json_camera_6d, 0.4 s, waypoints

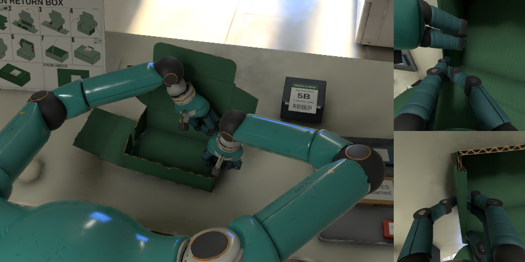R 59 89 1287, -11 43 90, -94 -35 5, 3, tips 0 -11 142, 12 9 145, -12 10 145. L 36 11 1284, 44 65 63, -85 7 52, 0, tips 0 -22 138, 12 -25 158, -12 -22 155. Base. Camera 1061, -6 -66 -75
{"right": {"position": [0.059, 0.089, 1.287], "rotation": [-0.332, 0.835, -0.438, -0.937, -0.346, 0.050], "gripper": 0.003, "thumb": [0.000, -0.011, 0.142], "index": [0.012, 0.009, 0.145], "middle": [-0.012, 0.010, 0.145]}, "left": {"position": [0.036, 0.011, 1.284], "rotation": [-0.288, 0.759, -0.584, -0.852, 0.075, 0.518], "gripper": 0.000, "thumb": [0.000, -0.022, 0.138], "index": [0.012, -0.025, 0.158], "middle": [-0.012, -0.022, 0.155]}, "base": [0.000, 0.000, 0.000]}

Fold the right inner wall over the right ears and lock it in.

{"right": {"position": [0.056, 0.092, 1.291], "rotation": [-0.331, 0.831, -0.446, -0.936, -0.348, 0.048], "gripper": 0.000, "thumb": [0.000, 0.010, 0.131], "index": [0.012, -0.008, 0.136], "middle": [-0.012, -0.009, 0.136]}, "left": {"position": [0.034, 0.013, 1.287], "rotation": [-0.288, 0.759, -0.584, -0.865, 0.056, 0.499], "gripper": 0.000, "thumb": [0.000, -0.034, 0.130], "index": [0.012, 0.003, 0.148], "middle": [-0.012, -0.017, 0.155]}, "base": [0.000, 0.000, 0.000]}
